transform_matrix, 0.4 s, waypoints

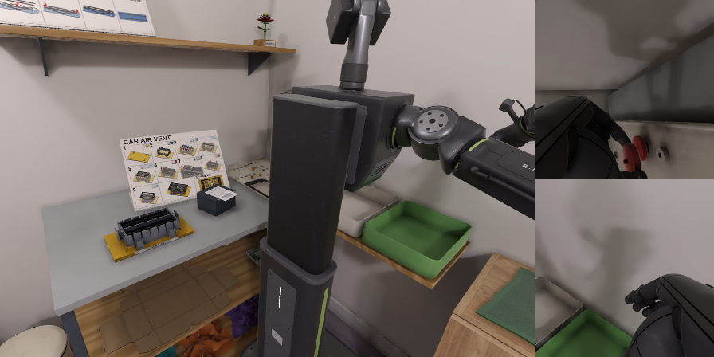R 325 -269 359, -11 51 -85, 98 18 -2, 81, tips 13 -10 103, 18 89 104, 3 90 105, -11 90 102, -24 88 86. L 445 595 48, -46 44 -77, -69 -72 0, 16, tips 13 -20 104, 13 -59 105, 5 -37 54, -8 -34 49, -18 -34 44. Base. Camera -609 -388 578, 64 66 -40, 73 -68 4
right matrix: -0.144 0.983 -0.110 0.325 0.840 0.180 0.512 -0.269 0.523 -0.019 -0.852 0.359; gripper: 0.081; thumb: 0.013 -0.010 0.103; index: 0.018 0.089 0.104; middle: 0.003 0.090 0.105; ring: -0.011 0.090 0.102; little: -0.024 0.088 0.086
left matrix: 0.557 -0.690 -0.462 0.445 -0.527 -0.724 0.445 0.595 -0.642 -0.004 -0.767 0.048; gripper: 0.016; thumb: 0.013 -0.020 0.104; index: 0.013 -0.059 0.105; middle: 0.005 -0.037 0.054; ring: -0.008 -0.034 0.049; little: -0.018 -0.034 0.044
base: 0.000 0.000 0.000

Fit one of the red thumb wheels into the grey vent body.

right matrix: -0.144 0.983 -0.110 0.325 0.840 0.180 0.512 -0.268 0.523 -0.019 -0.852 0.359
left matrix: 0.556 -0.688 -0.466 0.444 -0.526 -0.725 0.444 0.595 -0.644 -0.002 -0.765 0.053; gripper: 0.001; thumb: 0.013 -0.028 0.103; index: 0.014 -0.051 0.104; middle: 0.005 -0.038 0.054; ring: -0.009 -0.036 0.048
